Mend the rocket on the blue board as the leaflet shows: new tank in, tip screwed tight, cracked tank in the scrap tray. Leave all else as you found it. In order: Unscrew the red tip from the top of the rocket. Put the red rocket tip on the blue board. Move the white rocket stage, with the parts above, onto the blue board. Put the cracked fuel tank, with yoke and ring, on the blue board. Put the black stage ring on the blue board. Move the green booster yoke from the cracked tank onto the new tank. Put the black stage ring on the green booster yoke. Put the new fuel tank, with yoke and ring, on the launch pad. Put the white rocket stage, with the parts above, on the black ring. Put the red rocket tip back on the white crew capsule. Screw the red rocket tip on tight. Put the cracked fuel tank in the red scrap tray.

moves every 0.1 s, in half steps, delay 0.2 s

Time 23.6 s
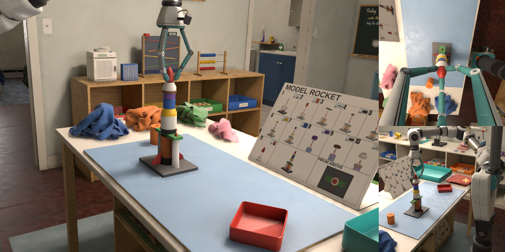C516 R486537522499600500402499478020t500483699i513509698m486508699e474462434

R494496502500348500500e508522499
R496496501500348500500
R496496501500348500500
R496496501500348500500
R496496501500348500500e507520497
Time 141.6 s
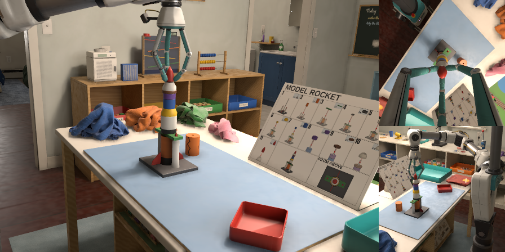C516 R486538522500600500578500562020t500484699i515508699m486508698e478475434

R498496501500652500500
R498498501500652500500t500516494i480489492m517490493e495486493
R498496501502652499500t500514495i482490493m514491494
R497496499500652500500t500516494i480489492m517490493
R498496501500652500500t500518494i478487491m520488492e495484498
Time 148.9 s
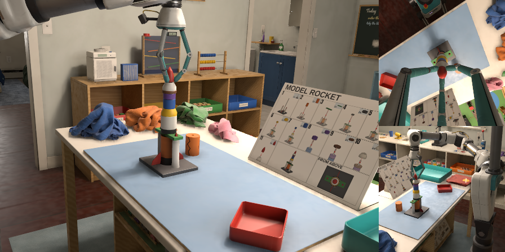C516 R486538522500600501546499589020t500484698i515509699m486508699e479477434

R496494501500624500500
R496496501500640500500
R496496501500648500500e497488497
R498496501500652500500
R498496501500652500500
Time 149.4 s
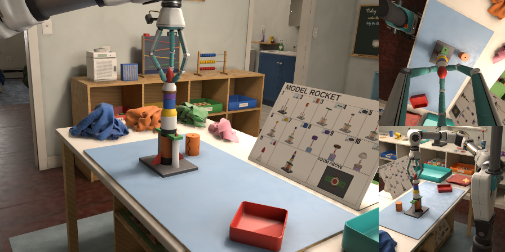C516 R486538522500600501593500536020t500484698i515508699m487508699e478475434

R498496501500652500500e495482498
R498496501500652500500
R498496501500652500500
R498496501500652500500
R498496501500652500500e495484498
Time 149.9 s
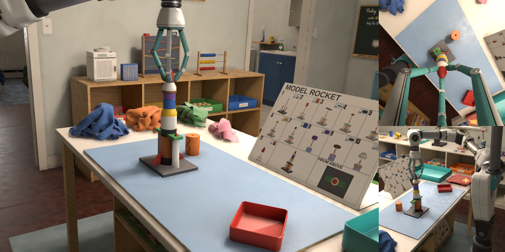C516 R486538522500600500578500438020t500484698i515508699m487508699e477471434

R498496501500652500500
R497496499500652500500
R497496499502652499500e493482494
R499496498500652500500
R497494499500652500500
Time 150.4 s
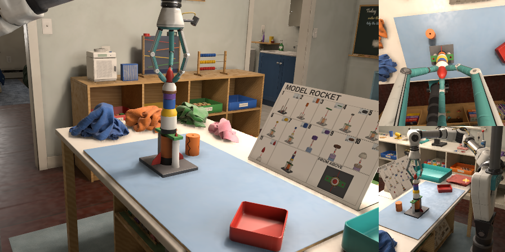C516 R486538523500600500486500401019t500484698i515508699m487508699e476468434

R499496498500652500500e491478499
R497496499500652500500
R497496499500652500500
R497496499500652500500
R497496497500652500500e490476502
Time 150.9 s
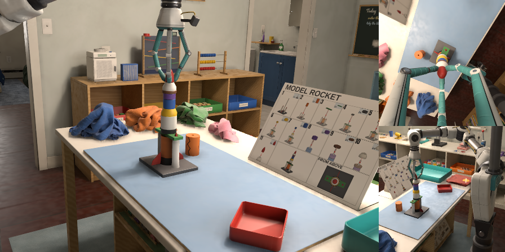C516 R486538523500600501408500462019t500484698i515508699m486508699e475464434

R497496497500652500500
R497496497500652500500
R497496497501652502500
R496496500501652502500e486472503
R496496500500648500500
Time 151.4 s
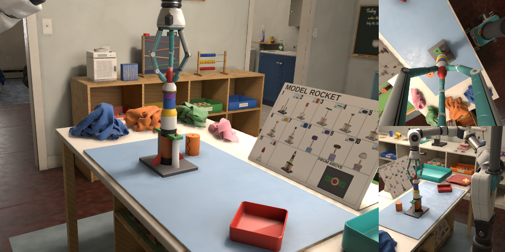C516 R486538522500600501420500560020t500484698i515509699m486508699e473459434

R496494500500634500500
R496496500500614500500t500514495i480489492m518488492
R496496500500578500500t500505499i493496498m506496498
Rt500499500i500501500m499500500
Rt500499500i501501500m499501500
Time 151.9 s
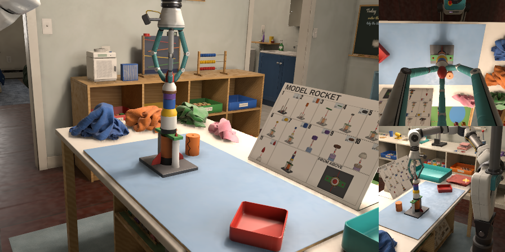C516 R486538522500600501500499600020t500484698i515509699m486508699e470454435

Rt500498500i501501500m499501500
Rt500498500i502501500m499501500
Rm498501500
hold
Rt500499500m498501500
Rt500498500i501500500m498500500
hold
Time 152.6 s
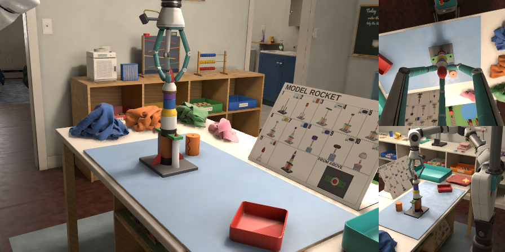C516 R486538522500600501512499599028t500480699i518511700m482511699e469453435

R498496501500494500500t500498501
R498496501500470500500
R496498501500438500500
R496498501500402500500
R496498500499376498500
R496498500499360498500e514528492
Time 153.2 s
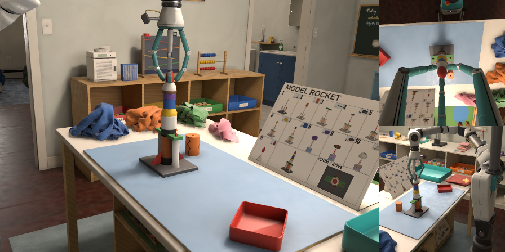C516 R486538522500600501492499600031t500477700i519511700m481511699e470454435

R497498499499352498500
R498498501500350500500
R498498501500348500500e513528495
R498498501500348500500
R496496501499348498500
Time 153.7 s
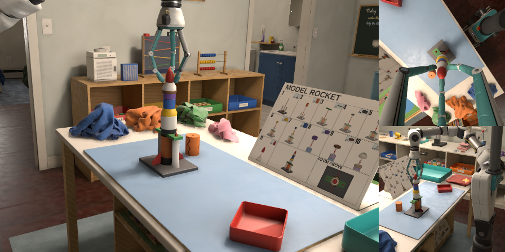C516 R486538522500600501414500551031t500477700i519511700m481511699e472459434

R496498501499348498500
R496498501499348498500e509524496
R497498499499348498500
R497496499502348499500
R496496500500348500500
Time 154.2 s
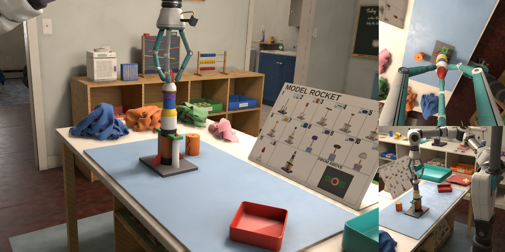C516 R486538522500600500413500451031t500477700i519511700m481511699e475464434

R496498501500348500500e507522497
R497498503499348498500
R496498501499348498500
R496496501499348498500
R497498499500348500500e507520495
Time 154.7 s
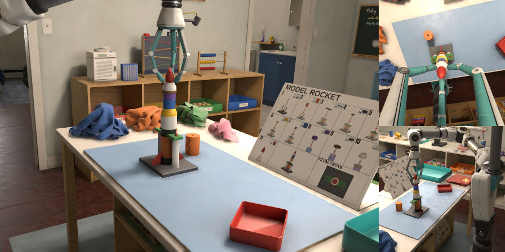C516 R486538522500600500498500400032t500477700i519511700m481511699e476468434

R496498500500348500500
R498498501500350500500
R496498501499348498500
R498498501499348498500e506520498
R497498499500348500500
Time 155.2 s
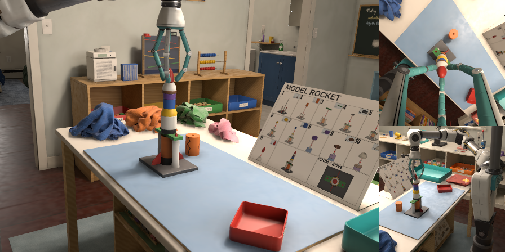C516 R486538522500600500585500447032t500477700i519511700m481511699e477471434

R496496500500348500500e504514499
R496498501500348500500
R496496501499352498500
R496498501499366498500
R497498499499386498500t500503500i497499500m502499500e503512497
